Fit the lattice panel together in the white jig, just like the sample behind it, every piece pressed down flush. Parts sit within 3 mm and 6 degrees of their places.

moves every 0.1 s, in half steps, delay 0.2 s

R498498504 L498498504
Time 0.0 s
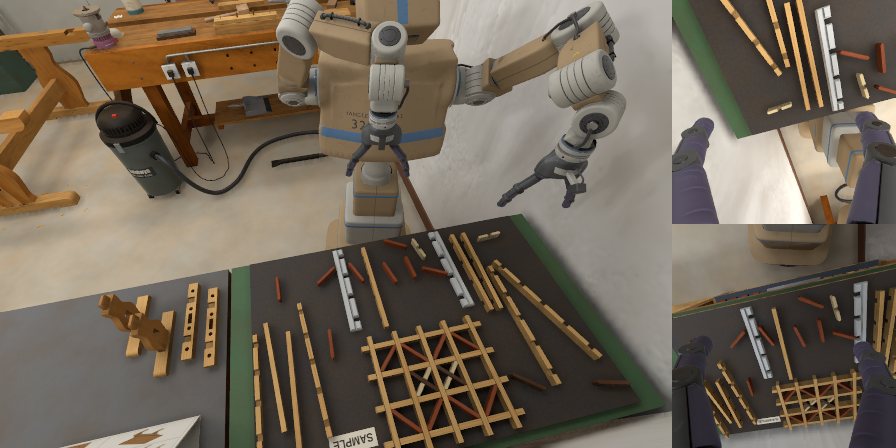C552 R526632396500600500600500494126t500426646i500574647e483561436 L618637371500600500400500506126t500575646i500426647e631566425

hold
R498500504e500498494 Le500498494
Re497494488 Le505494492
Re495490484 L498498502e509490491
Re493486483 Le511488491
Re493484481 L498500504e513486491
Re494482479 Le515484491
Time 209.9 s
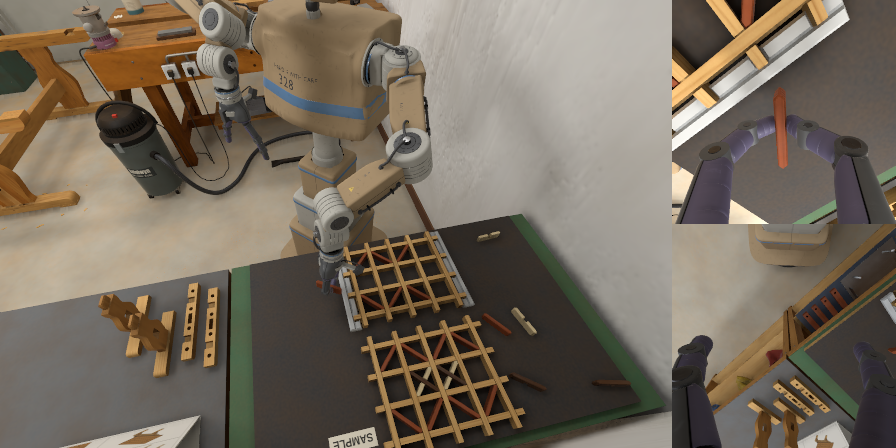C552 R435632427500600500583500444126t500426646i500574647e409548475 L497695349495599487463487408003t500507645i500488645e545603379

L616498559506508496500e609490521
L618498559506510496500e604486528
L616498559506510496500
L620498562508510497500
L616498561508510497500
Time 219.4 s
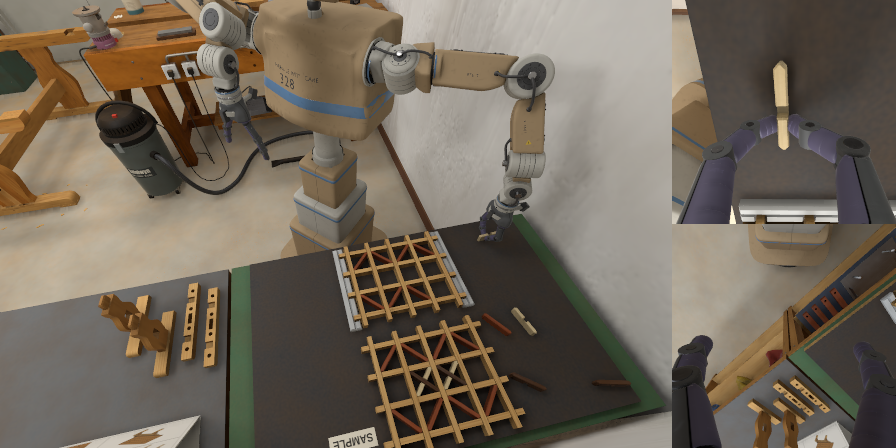C552 R435632427500600500583500444126t500426646i500574647e408548475 L621704396500600500524500403003t500509645i500490646e612587427

L486454497500496500500
L471460488500490500500e503492514
L446476476500482500500
L423490462500476500500
L407496455500472500500
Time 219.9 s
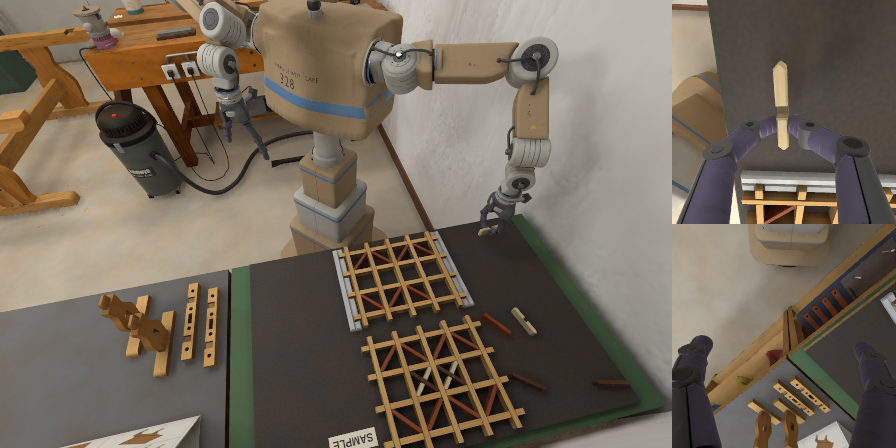C552 R435632427500600500583500444126t500426646i500574647e408548475 L615695393500600500531500405003t500509645i500490646e613583431

L399498452500470500500
L396498450500470502500
L394496448500470502500
L396496448500470500500
L398496450500470500500
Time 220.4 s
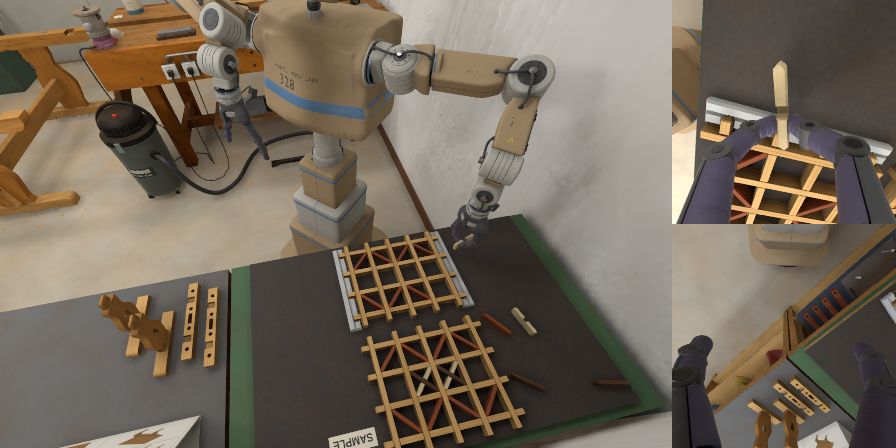C552 R435632427500600500583500444126t500426646i500574647e408548475 L588695380500600500555500417003t500509645i500490646e608590418

L396498450500470500500
L397498452500470500500
L401504452500470500500
L411508457500472500500
L434512469500478500500
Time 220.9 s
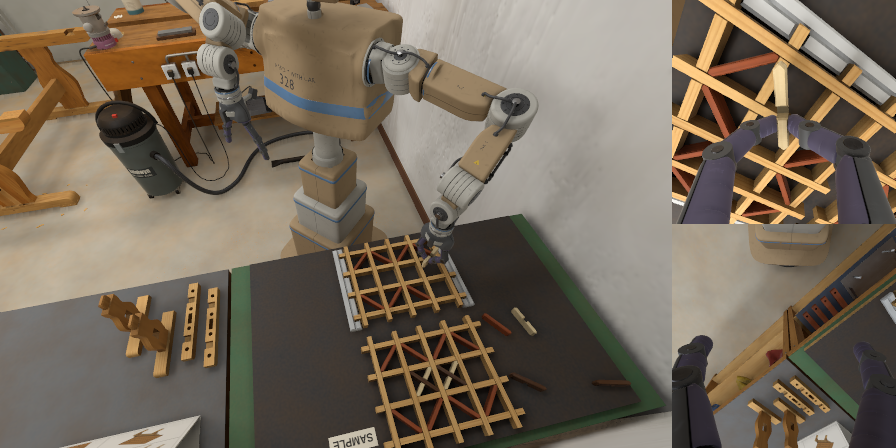C552 R435632427500600500583500444126t500426646i500574647e408548475 L562695366500600500576500435003t500509645i500490646e594599399

L461512485498486500500
L482506495
L496500502500498502500
hold
hold
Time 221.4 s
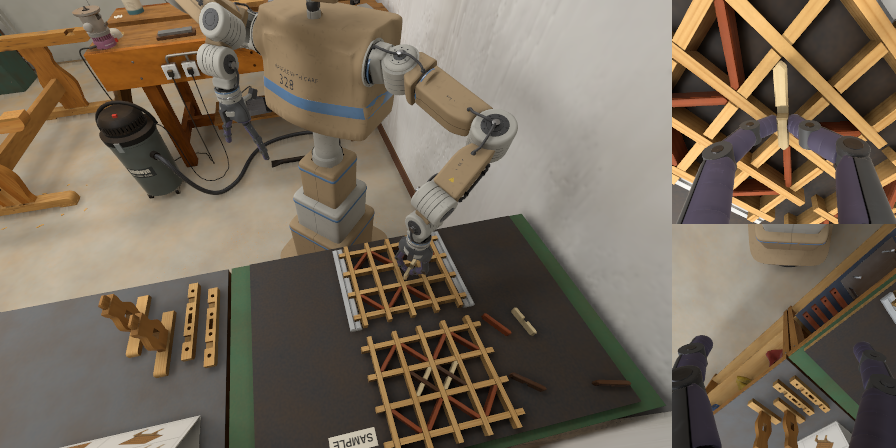C552 R435632427500600500583500444126t500426646i500574647e408548475 L551698361500600500583500444003t500509645i500490646e586603393

L502500500502500502500
L504502498504500506500
L504502500499500508500
L504502504491500509500
L502504506
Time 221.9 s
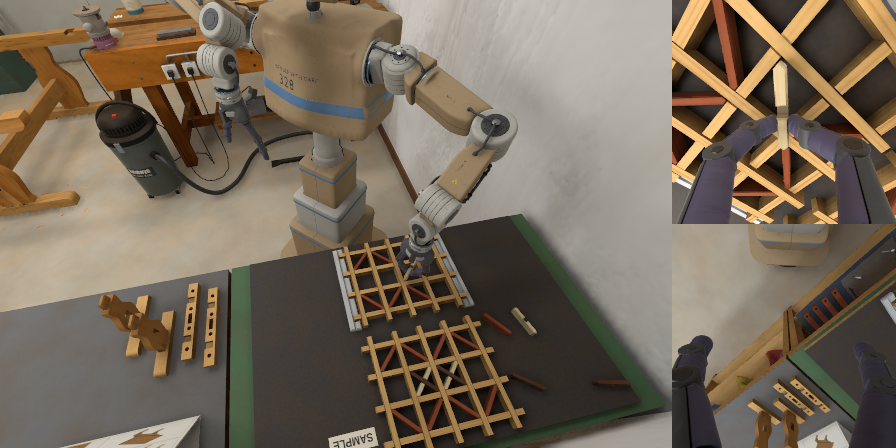C552 R435632427500600500583500444126t500426646i500574647e408548475 L552699361497600502583504444003t500509645i500490646e587603393

L500506506496500504500
L500504506
L502502506500500500500
L502508504504500496500
L498514502508500495500
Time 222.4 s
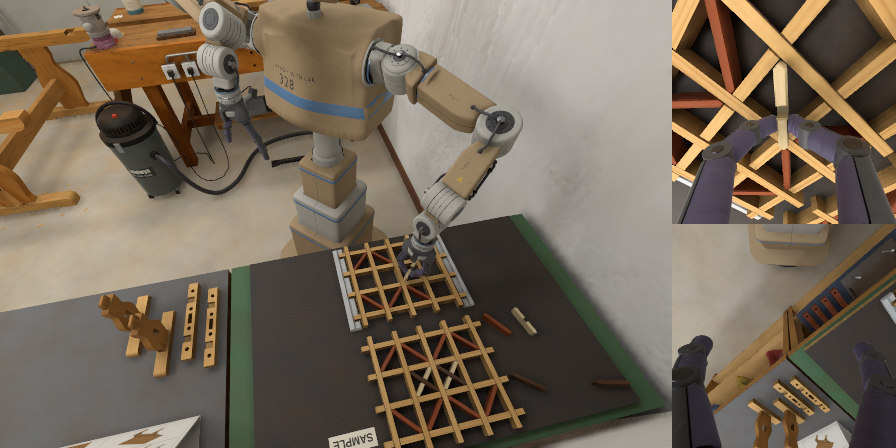C552 R435632427500600500583500444126t500426646i500574647e408548475 L552701361493600498583505444003t500509645i500490646e590603396

L498508500506500494500
hold
hold
Lt500474484
Lt500480489i500532480
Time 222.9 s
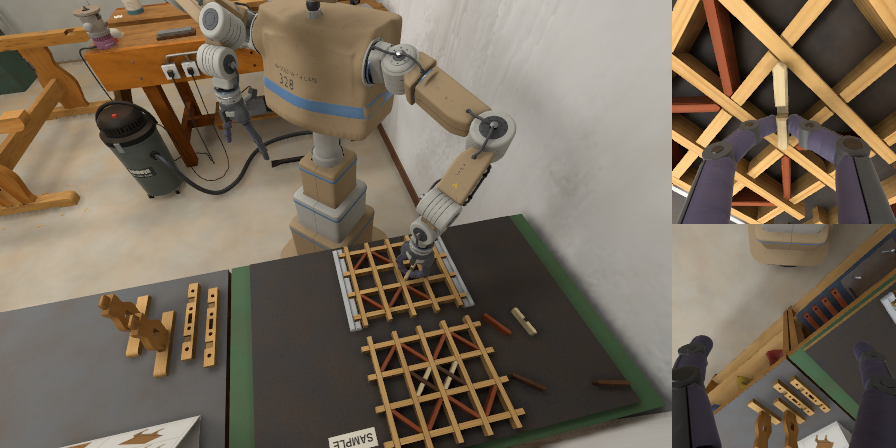C552 R435632427500600500583500444126t500426646i500574647e408548475 L552703361496600502583504444004t500509645i500489646e587605394

L500500502t500493497i500512495
L500496502t500501500i500499500
Lt500503500i500497500
L500494502498502500500t500505500i500496500
L500480504498514500500t500518501i500484500
L500466506498528500500t500518501i500483500
L501466508498552498500t500512500i500488500
L501476508496576498500t500504500e500488498
